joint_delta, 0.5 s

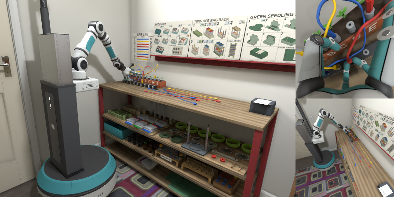R joints -17 33 109 -121 20 -47, 739 139 849, 77 -8 -63, -64 -3 -77, 49, tips 0 -31 132, 113 -37 129, 14 30 133, -14 30 133, -113 -37 129. Torso joints 563. Base. Camera -622 -1312 1173, 71 65 -27, 68 -74 2

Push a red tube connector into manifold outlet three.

R499498503507497495497t500500500i500500500m499496498r497497500l500500500 B500500500
